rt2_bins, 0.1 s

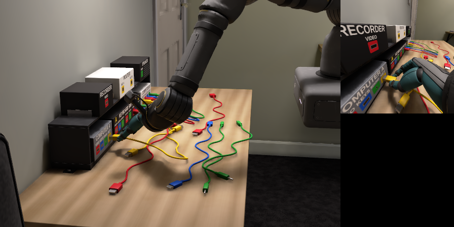R 590 104 798, 74 -3 -67, 0 -100 4, 2, tips 14 29 104, 16 50 106, 6 37 53. Base. Camera 284 1149 1165, 17 -95 -28, -98 -17 -1

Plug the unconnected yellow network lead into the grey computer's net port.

0 129 128 128 128 128 128 255 128 129 127 128 127 127 128 128 128 128 128 128
